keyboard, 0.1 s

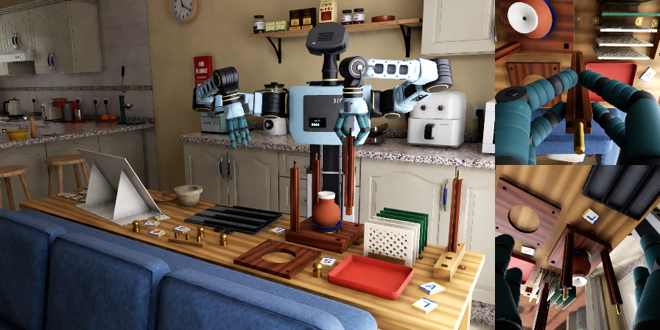R -27 216 1455, 21 98 -2, 10 0 100, 112, tips 19 -66 131, 19 66 131, -19 66 131, -19 -66 131. L 320 201 1312, 1 100 -1, 82 -1 -58, 0, tips 18 9 129, 19 -8 128, -19 -16 131, -19 18 131. Base. Camera 556, -1 20 98, 100 2 0

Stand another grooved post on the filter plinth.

L> a4 f19 w1
